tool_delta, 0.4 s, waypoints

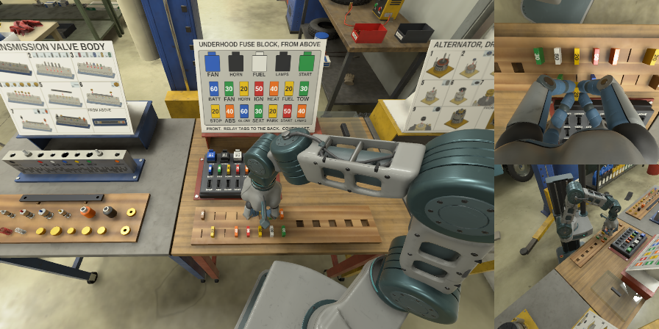R 39 603 267, 0 100 0, -72 0 69, 12, tips 0 -16 156, 16 0 156, 0 15 156, -16 0 156. Base. Head 29 54. Camera 677, 0 81 58, 100 0 0

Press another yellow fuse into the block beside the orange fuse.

R457545465500500501488t500511494i481500489m500482490r518500489
